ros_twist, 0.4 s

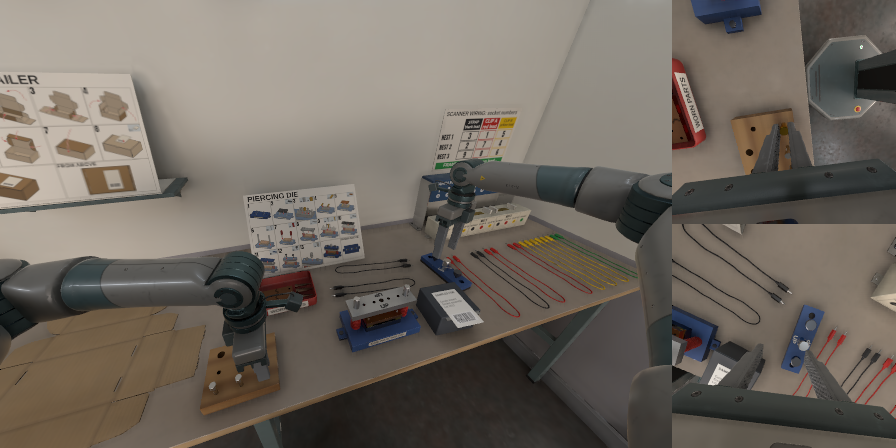R 639 -514 932, -1 1 -100, 35 -94 -1, 76. L 434 68 865, 0 1 -100, -100 -5 0, 15. Base. Camera 143 -23 1377, 84 -20 -50, -24 -97 0

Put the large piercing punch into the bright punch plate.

right_twist: {linear: {x: 0.024, y: -0.053, z: -0.080}, angular: {x: 0.00, y: 0.00, z: -0.23}}
right_gripper: {position: 0.076}
left_twist: {linear: {x: 0.000, y: 0.000, z: 0.000}, angular: {x: 0.00, y: 0.00, z: 0.00}}
left_gripper: {position: 0.000}
cmd_vel: {linear: {x: 0.000, y: 0.000}, angular: {z: 0.000}}
